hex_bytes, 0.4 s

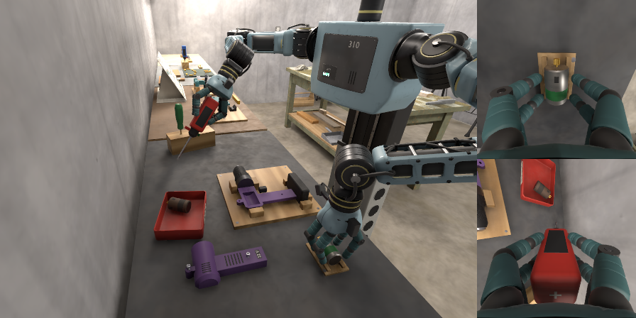R -107 267 739, -51 76 -39, -80 -59 -11, 33, tips 19 -25 130, 19 24 130, -19 24 130, -19 -27 130. L 214 455 391, 0 100 1, 97 0 25, 42, tips 19 29 131, 19 -29 131, -19 -29 131, -19 29 132. Base. Camera 489, 1 49 87, 100 -1 0

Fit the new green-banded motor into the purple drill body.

800800800800800800D5E800800800800800800800800800800800800800800800800800800B2C8007CD80080083080080083D8008007B47F2800800800
